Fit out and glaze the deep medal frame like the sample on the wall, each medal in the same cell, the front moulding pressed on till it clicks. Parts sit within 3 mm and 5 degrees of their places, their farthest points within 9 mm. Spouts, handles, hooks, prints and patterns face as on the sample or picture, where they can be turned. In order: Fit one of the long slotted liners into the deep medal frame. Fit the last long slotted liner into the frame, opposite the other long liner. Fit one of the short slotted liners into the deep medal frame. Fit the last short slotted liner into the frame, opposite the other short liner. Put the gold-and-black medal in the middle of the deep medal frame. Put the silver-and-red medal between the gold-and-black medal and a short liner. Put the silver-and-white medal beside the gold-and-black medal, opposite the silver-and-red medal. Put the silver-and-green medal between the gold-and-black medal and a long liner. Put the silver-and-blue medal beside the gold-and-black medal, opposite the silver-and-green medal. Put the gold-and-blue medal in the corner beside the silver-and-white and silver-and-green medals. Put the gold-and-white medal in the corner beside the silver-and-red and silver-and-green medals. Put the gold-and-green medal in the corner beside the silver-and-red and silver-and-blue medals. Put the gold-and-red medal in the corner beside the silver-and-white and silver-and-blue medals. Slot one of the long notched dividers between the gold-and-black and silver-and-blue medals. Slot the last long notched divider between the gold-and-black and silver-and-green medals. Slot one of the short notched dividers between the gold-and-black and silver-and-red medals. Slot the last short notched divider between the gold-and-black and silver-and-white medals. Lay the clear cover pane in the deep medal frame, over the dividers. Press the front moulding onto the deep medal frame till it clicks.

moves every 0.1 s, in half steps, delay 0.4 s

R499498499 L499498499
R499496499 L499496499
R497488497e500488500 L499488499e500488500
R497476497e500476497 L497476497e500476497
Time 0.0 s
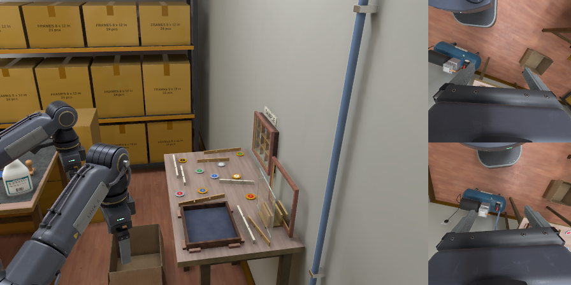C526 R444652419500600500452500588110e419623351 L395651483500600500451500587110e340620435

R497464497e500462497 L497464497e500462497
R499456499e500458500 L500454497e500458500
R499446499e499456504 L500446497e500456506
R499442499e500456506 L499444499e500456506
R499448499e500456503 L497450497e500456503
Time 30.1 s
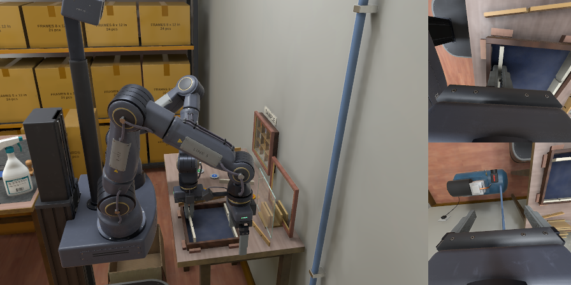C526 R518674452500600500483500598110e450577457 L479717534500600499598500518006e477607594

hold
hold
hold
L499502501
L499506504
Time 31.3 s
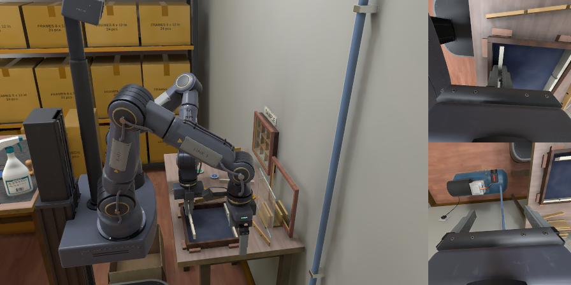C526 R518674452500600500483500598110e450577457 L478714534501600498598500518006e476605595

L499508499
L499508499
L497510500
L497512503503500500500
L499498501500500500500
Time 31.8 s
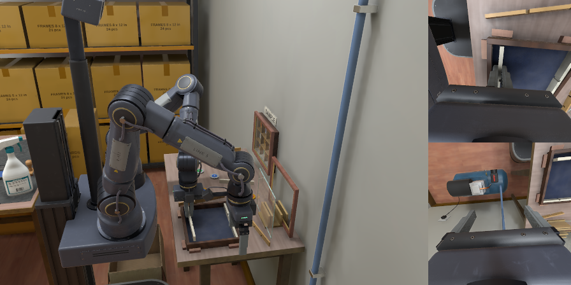C526 R518674452500600500483500598110e450577457 L478716535500600499598500518006e477606594

L499498501501500501500
hold
L497500500
L496500501501500499500
hold
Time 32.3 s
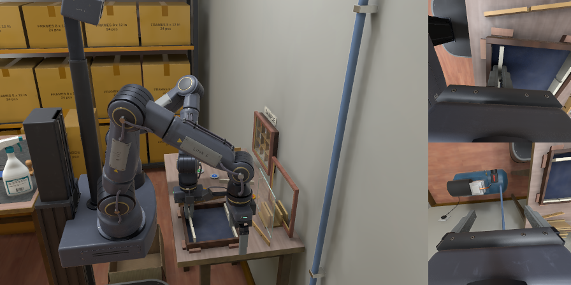C526 R518674452500600500482500598110e450577457 L479717534500600498598500518006e477607594

hold
L499496501
L499490501
L499484501
L497480500
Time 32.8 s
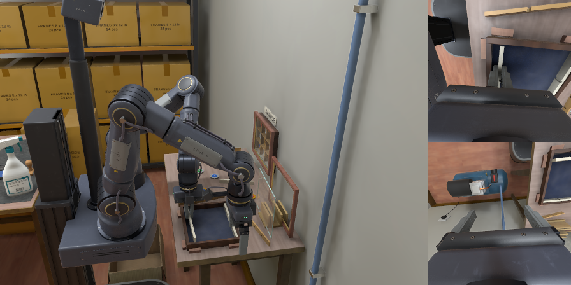C526 R518674452500600500483500598110e450577457 L478717534501600499598500518006e477607593

L497480500497500500500
L500482500
L500488500
hold
hold
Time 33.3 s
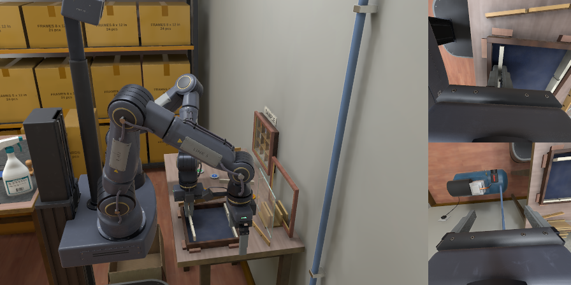C526 R518674452500600500483500598110e450577457 L478715534500600499598500518006e476605594

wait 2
L497504503
L497508503
L497508503
L497506503
L497506503
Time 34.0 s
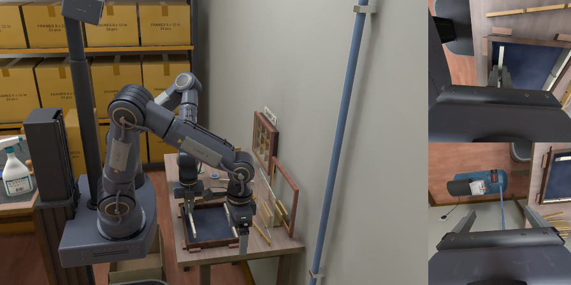C526 R518674452500600500483500598110e450577457 L479712534500600498598500518006e475604595

L497508503
L499508501
L499510501
L500510500503500500500
L499510501
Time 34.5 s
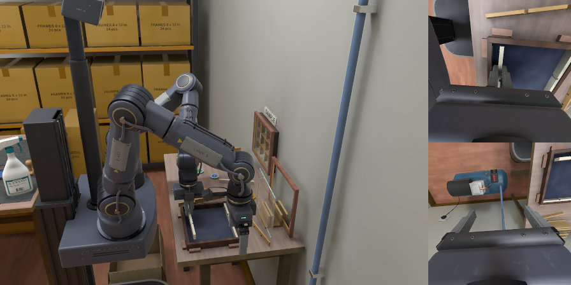C526 R518674452500600500483500598110e450577457 L478714534500600498598500518006e476605595

L497508500
L496508501
L499498501500500500500
hold
hold
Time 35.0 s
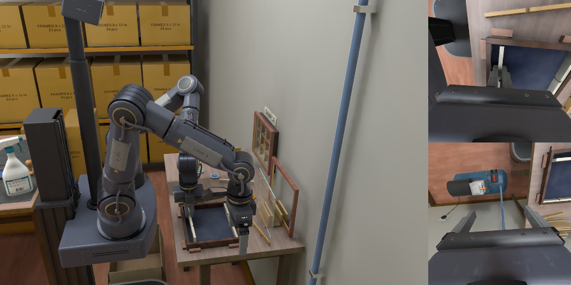C526 R518674452500600500483500598110e450577457 L479717534500600500598500518006e477606593

hold
hold
hold
L497498500503500500500
L497490500500500500500
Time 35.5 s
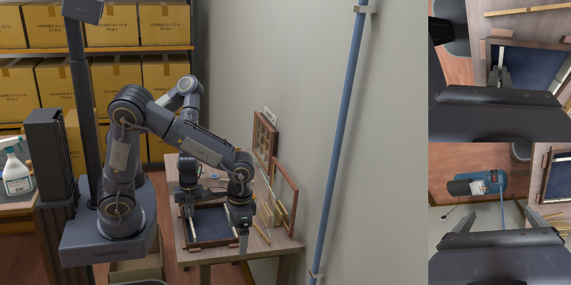C526 R518674452500600500483500598110e450577457 L479717534500600499598500518006e477606593

L497480500
L497474500
L499476499499500499500
L500484500
L499494501
hold
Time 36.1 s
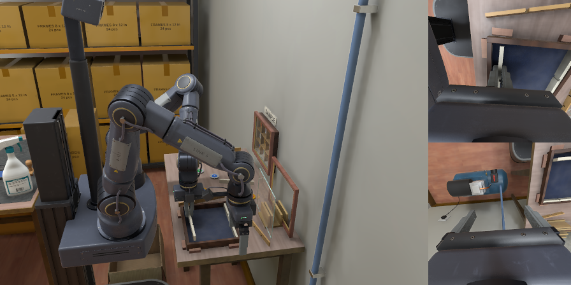C526 R518674452500600500483500598110e450577457 L478715534500600499598500518006e476605594

hold
L497500503501500501500
L497500503504500501500
L499500504508500500500
L499500504510500502500
L497500506510500502500
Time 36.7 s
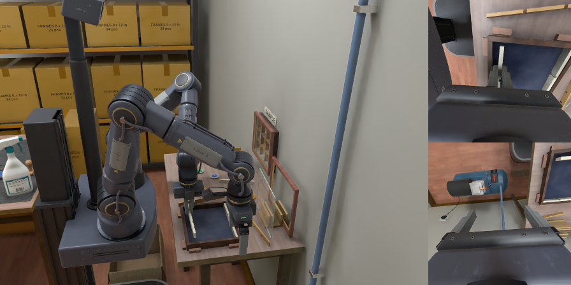C526 R518674452500600500483500598110e450577457 L478712534501600498598500518006e475603595

L497500506508500500500
L497500503506500500500
hold
hold
hold
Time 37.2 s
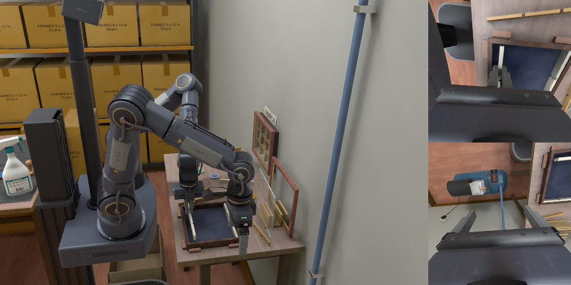C526 R518674452500600500483500598110e450577457 L478713535499600506598500518006e476604592

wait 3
L499500501
L497504503
L497506503
L497506503
L497508503
L497510503
L499510501
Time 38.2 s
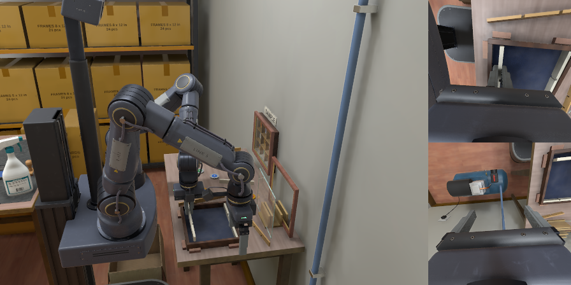C526 R518674452500600500483500598110e450577457 L478713535499600508598500518006e476604590

L497510500503500500500
L499510499
L500510500
L499510501
L499510501501500501500
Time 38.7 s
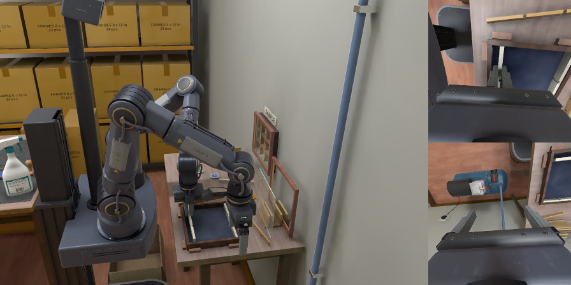C526 R518674452500600500483500598110e450577457 L478716536499600508598500518006e477605590

L497508500
hold
hold
L499498501
hold
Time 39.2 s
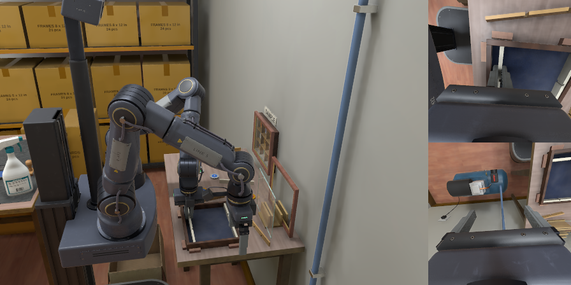C526 R518674452500600500483500598110e450577457 L478719535498600510598500518006e479607587

hold
hold
L499500501500500500510
L499500501500500500507
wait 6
L497494500499500499500
L497480500497500497500
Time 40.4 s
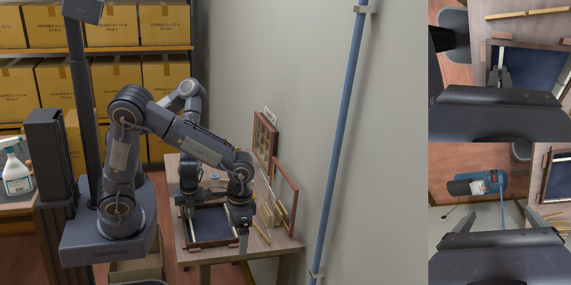C526 R518674452500600500483500598110e450577457 L478719535498600510598501518010e479607587

L501470496496500499500
L510468485493500498500
L519476471492500500500
L525486459492500500500
L527498457493500498500
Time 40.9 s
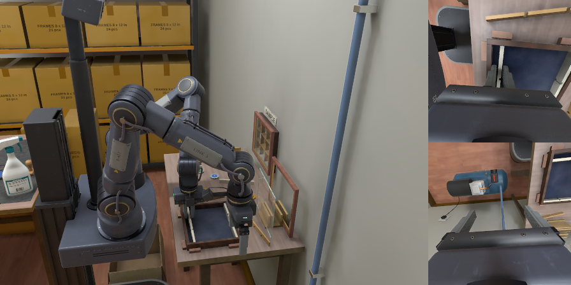C526 R518674452500600500483500598110e450577457 L478717535498600509598500518013e478606588

L527506457493500498500
L522514465493500498500
L512528480
L500536494499500499500
L492526500
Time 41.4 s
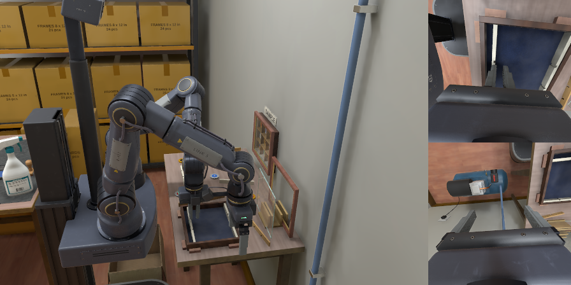C526 R518674452500600500483500598110e450577457 L484713526499600502598500518013e478606587

L486512500
L483504500e503504497
L480500500
L480498500
L484498498
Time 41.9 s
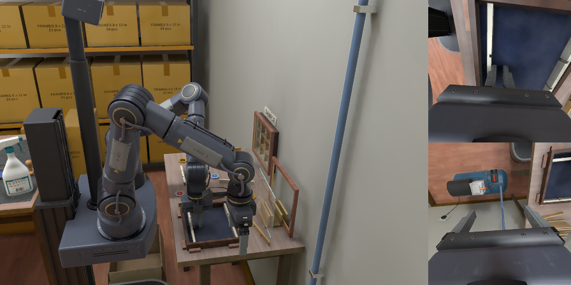C526 R518674452500600500483500598110e450577457 L486719522500600500598500518013e481611583

L490500498
L497500500
L501498501
L506498503
L503498503
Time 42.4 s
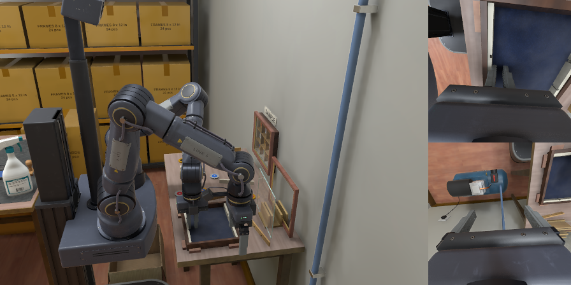C526 R518674452500600500483500598110e450577457 L482720522500600500598500518013e481611582

hold
hold
L501484501
L506468503
L508450503500496500500
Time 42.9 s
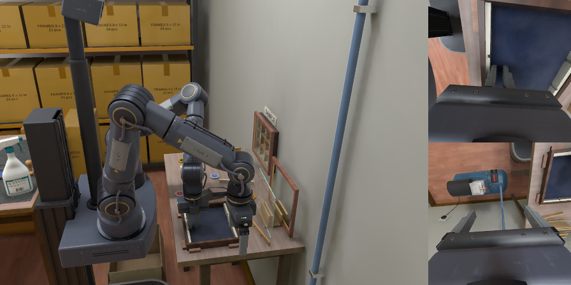C526 R518674452500600500483500598110e450577457 L483720522500600500598500518013e481611582

L510440507500490500512
L524444533500476500500
L537458564500464500500
L552478594500456500500e473484579
L559492607500454500500e475494580
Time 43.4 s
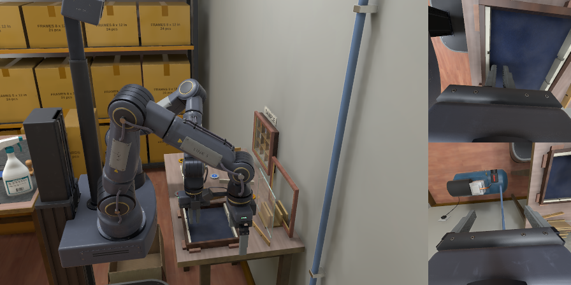C526 R518674452500600500483500598110e450577457 L484712522500600500598500520013e479608584

L566498617500452500500
L566498617500452500500
L565500615500454500500
L566500614501456499500
L566500614501454499500
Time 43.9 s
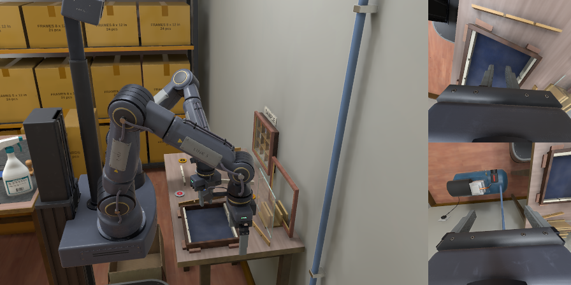C526 R518674452500600500482500598110e450577457 L496705542500600500586500551025e472602600

L565500615501454499500e487516546
L565498615500454500500
L563500614500454500500
L559502604501456499500
L552508591501460499500
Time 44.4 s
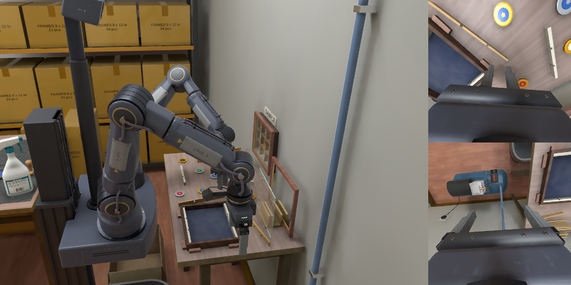C526 R518674452500600500483500598110e450577457 L513705572500600500557500582025e466602614

L536520563500468500500
L521534538500472500500
L507538516501480499500
L501532504501486499500
L500518500
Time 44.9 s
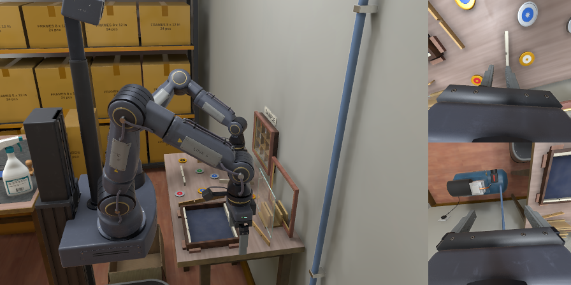C526 R518674452500600500483500598110e450577457 L528707599500600500523500597025e465608623

L500506500
hold
hold
hold
L497498500
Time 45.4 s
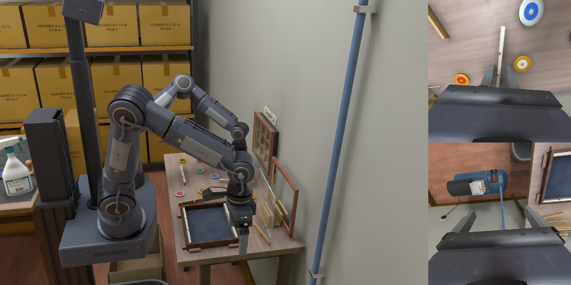C526 R518674452500600500483500598110e450577457 L530714602500600500509500600025e468612623

L497504500
L499516499
L499526499
L500530500
L499522501
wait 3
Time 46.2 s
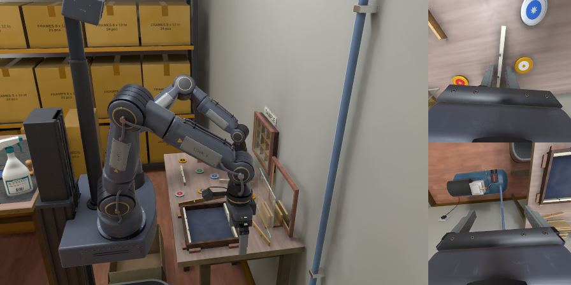C526 R518674452500600500483500598110e450577457 L530717602500600500509500600025e469614623

L497498500500500500475
hold
hold
hold
hold
hold
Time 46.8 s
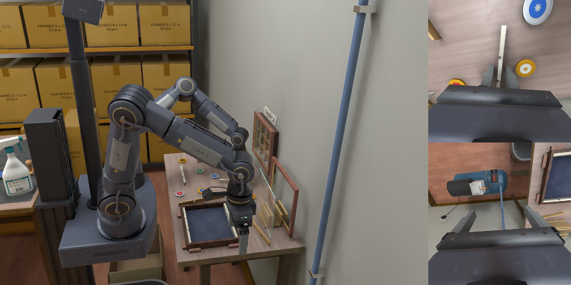C526 R518674452500600500483500598110e450577457 L530720602500600500509500600025e470616623

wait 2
L500484500
L500468500
L500448500e483480505
L494438494500498500500
L479444473500492500500
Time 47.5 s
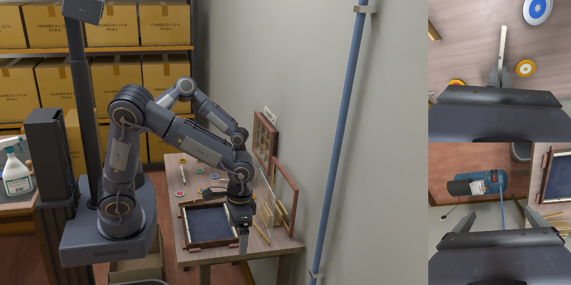C526 R518674452500600500483500598110e450577457 L530720602500600500509500600006e470616623

L460456441499488499500
L440476413500488497500
L431492397501488499500
L427502390500486500500
L427504390499486499500
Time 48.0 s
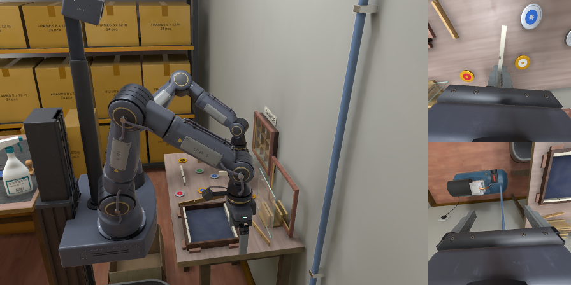C526 R518674452500600500483500598110e450577457 L528708598500600500506500600006e466609623

L422502389499486499500e504476446
L425500391499486499500e506480444
L432502399499488499500e509484441
L439504411500488500500
L453510434500490500500
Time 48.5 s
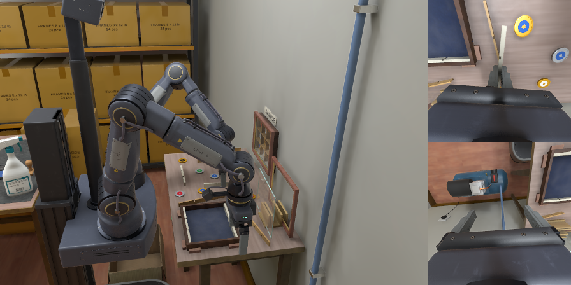C526 R518674452500600500483500598110e450577457 L511706571502600501494499600006e464598611

L468516456499492499500
L483522480
L493524493499498501500
L497514500500498500500
hold
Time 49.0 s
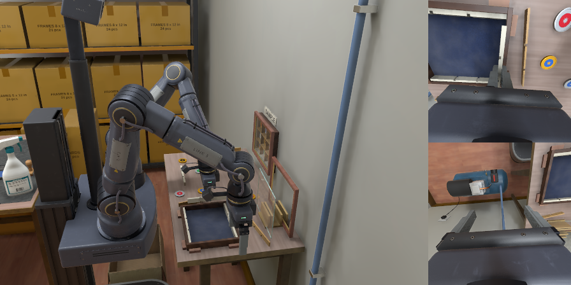C526 R518674452500600500483500598110e450577457 L497708550503600501484499599006e466594596

L499498501
hold
hold
hold
hold
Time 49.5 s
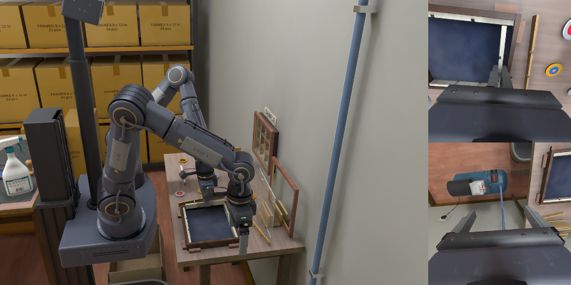C526 R518674452500600500483500598110e450577457 L495712547503600501482500598006e468595592

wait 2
L499502501
L497506500
L497508500
L497508500
L496508499
L494506500
L494506500
L496506501
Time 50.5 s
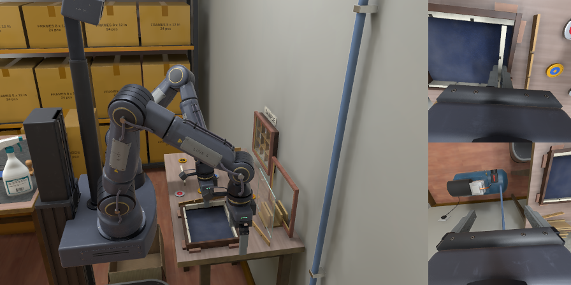C526 R518674452500600500483500598110e450577457 L495713547503600501482500598006e469596592

L499510501499500501500
L499510501499500504500
L499510501
L499508501500500503500
L499510501500500503500
